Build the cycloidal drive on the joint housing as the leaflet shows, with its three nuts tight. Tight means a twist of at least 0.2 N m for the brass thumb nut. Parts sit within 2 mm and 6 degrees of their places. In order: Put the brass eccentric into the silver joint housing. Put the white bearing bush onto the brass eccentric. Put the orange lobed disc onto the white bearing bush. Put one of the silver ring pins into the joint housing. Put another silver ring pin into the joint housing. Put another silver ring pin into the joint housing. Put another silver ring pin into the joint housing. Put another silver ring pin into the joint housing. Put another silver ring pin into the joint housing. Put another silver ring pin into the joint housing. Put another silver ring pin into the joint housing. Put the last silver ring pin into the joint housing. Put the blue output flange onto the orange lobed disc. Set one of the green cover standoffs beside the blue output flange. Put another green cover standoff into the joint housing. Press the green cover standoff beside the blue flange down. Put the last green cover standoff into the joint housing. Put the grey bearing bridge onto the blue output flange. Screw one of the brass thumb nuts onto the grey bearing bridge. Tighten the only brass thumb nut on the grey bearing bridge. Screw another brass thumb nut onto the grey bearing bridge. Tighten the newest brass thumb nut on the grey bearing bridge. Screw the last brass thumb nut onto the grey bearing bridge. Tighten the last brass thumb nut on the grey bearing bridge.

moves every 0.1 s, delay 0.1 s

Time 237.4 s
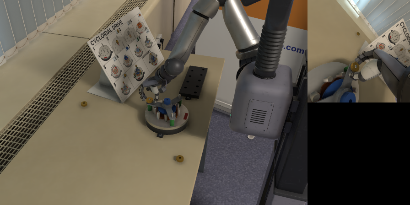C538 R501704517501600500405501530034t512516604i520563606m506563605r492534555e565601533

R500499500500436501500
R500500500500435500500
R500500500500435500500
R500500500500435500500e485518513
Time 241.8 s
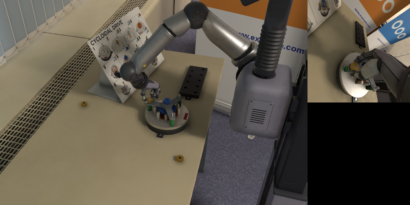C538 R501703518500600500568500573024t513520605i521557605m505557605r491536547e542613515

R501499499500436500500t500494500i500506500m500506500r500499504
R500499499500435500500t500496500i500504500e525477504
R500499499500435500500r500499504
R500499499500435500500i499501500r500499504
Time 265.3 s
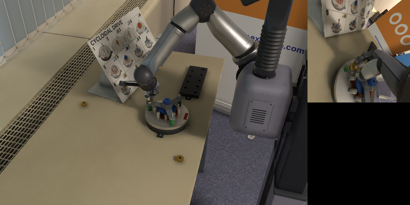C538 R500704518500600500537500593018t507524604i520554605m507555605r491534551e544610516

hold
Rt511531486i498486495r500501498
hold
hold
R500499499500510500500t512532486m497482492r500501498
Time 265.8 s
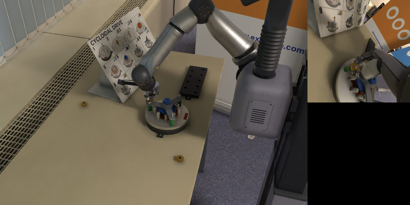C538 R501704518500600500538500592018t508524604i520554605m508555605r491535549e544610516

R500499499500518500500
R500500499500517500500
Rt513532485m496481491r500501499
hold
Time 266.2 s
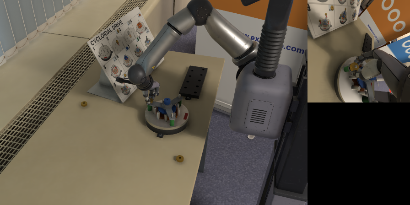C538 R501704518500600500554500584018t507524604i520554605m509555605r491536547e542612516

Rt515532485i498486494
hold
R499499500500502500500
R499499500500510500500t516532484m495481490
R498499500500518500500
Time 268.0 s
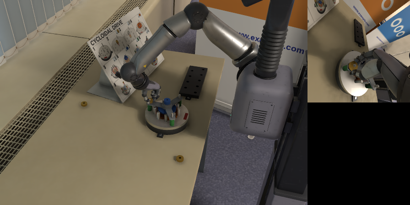C538 R502704517501600499579500561016t509525603i520555605m509552605r491536547e539616517

R496498504t505508498i499495499m498496498
R495496505501501501500t499498500i500501500m501503501
R496487505t499496500i500501500m503509503
R496477506t499499500i500499499m503506502
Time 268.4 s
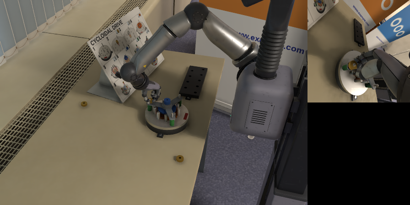C538 R502704516501600499580500560015t509525603i520558605m506548603r491536547e540616517

R496471506t500498500i500499499m503505500
R499474501t501493501i500506500m502507500r500499502
R501482498t502488501i500512501m501513501r500499504
R501491498500500500500t503489501i500509501m498512501r500499504
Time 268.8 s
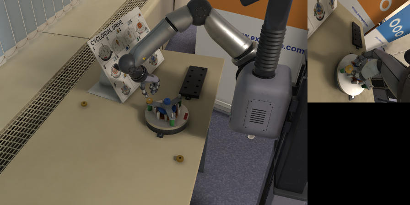C538 R500694518500600500580500560029t510519604i521562605m509559605r491535548e543612518

Ri499504500r500499505
Rt502497500m497503500r500499504
Rr500499504
B500501501
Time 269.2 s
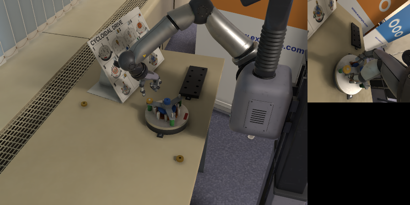C538 R500694518500600500580500560042t512512604i520566605m506567605r491534553e543612518

Rm499500500r500500502 B501505509
Rr500500501 B502512524
B503521541
B503528555
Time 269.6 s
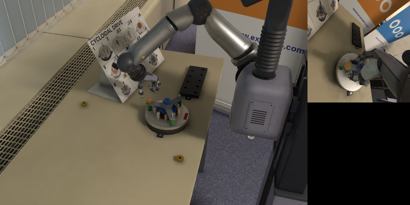C538 R495694507500600499576500566042t512512604i520566605m505567605r491534555e538612509

B504533563
B504534566
B504532563
R502499501 B503528555
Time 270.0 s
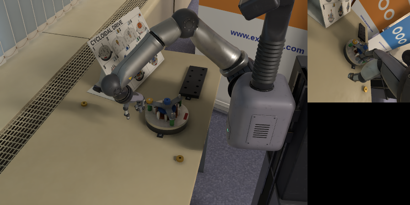C538 R484694475501600500563500577042t512512604i520566605m505567605r491534555e525612483

B503521542
B502513526
hold
hold
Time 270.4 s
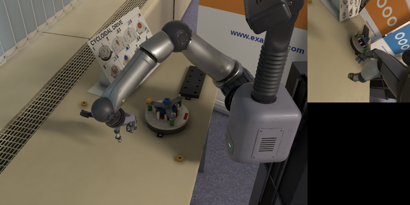C538 R480694454500600500554500584042t512512604i520566605m505567605r491534555e521611470

hold
hold
hold
hold
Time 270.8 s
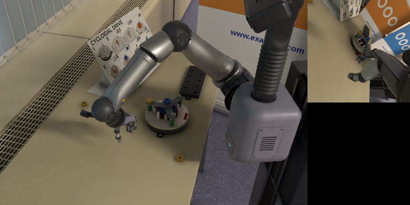C538 R480694456500600500555500584042t512512604i520566605m505567605r491534555e521612470

hold
R496501508500496500500
R490504516500491500500
R484507527500486500500
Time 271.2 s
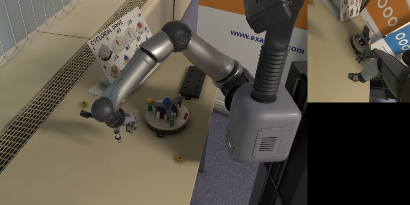C538 R479694457500600500552500585042t512512604i520566605m505567605r491534555e520612472

R479510535500481500500
R473512544500477500500
R469513550500473501500
R467514555500471501500e498505526
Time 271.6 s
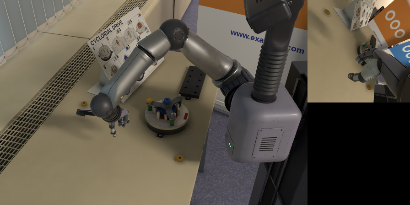C538 R471698470501600499530500595042t512512604i520566605m505567605r491534555e519613479

R466515557501469501500
R465515558501469501500
R465515558501469501500
R464515558500469501500
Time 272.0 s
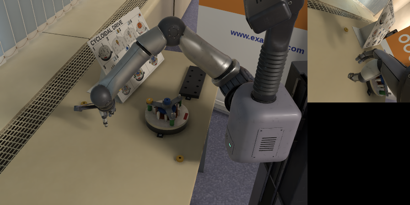C538 R457704493500600500489500599042t512512604i520566605m505567605r491534555e518617490

R465516558500469501500
R464515558500469501500
R465515557500469501500
R466514555501470501500
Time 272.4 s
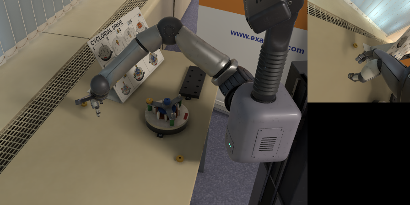C538 R445709512501600499456501590042t512512604i520566605m505567605r491534555e518624503

R468513551501472501500
R472511545501476501500
R476509539500479501500
R482507531500484501500
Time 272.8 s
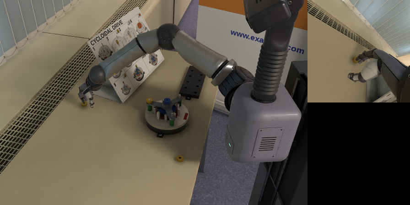C538 R434715529501600500429501571042t512512604i520566605m505567605r491534555e518636513

R487504523500488502500
R492502513500493502500
hold
hold
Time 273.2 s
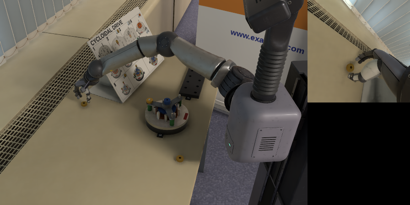C538 R430717537500600500420500560042t512512604i520566605m505567605r491534555e517643516

hold
hold
R501505500
R501511499t500504500i500496500m500496500
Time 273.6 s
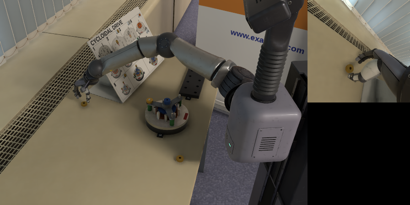C538 R429717537500600500420500560042t512512604i520566605m505567605r491534555e517643516

R501516499i500498500m500498500
R501516499t500503500i500497500m500497500
R501511499t500503500
R501505499501500500500t501507499i500496499m500496499r500500498
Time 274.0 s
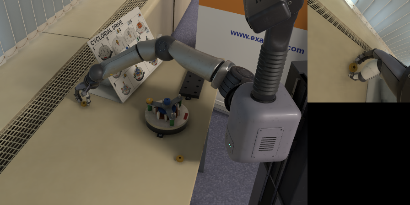C538 R429723538500600500420500560035t512515604i520563605m505564605r491534555e516646515

Rt500501500i500499500m500499500r501500500
Rt500505499i500497499m500497499r500500499
R501499499t500497500i500501500m500501500r500500501
Rt500502500i500497500m500496500
Rt500502501i500497501
